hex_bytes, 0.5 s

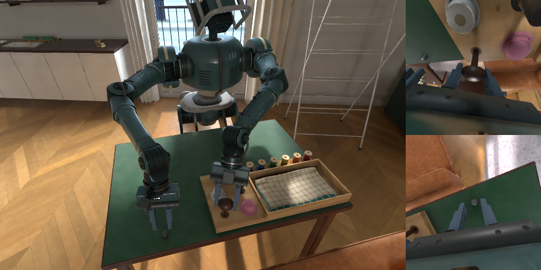R -134 596 361, 1 96 -29, -100 -1 -8, 32. L 54 583 417, -14 85 -50, 97 1 -26, 45. Base. Camera 666, -2 61 80, 100 3 0

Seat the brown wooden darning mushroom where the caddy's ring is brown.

800800800800800800B61815801821800800800A35800800800
